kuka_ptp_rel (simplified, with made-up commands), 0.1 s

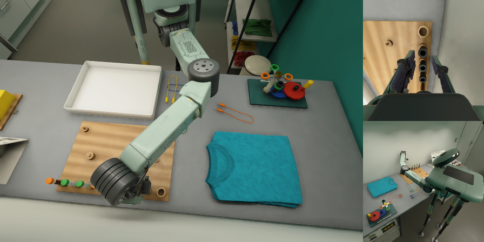R joints -4 104 90 62 78 96 56, 795 -294 124, 0 0 -100, 92 -40 0, 40. Torso joints 619. Base. Camera 875 -183 720, -42 14 -90, 33 95 0

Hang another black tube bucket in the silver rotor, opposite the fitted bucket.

PTP_REL {A1 -0.16, A2 -0.53, A3 0.26, A4 0.45, A5 0.29, A6 -0.55, A7 -0.19}
